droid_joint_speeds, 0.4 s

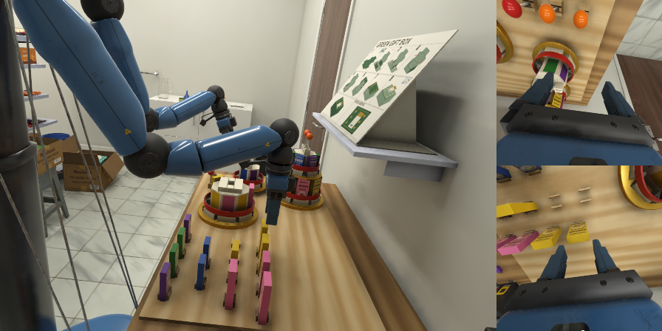R joints -11 24 83 0 -106 22, 566 -119 137, 0 0 -100, 19 98 0, 51. L joints 34 14 99 17 -96 -43, 526 434 165, 39 -9 -91, 24 97 0, 92. Torso joints 801. Base. Camera 339 -821 523, 20 92 -33, 98 -17 11

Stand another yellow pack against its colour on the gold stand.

[0.00, -0.01, -0.09, 0.00, 0.11, 0.00, 0.46, 0.00, 0.00, 0.00, 0.00, 0.00, 0.00, 0.02, 0.000, 0.000, 0.000, 0.000]
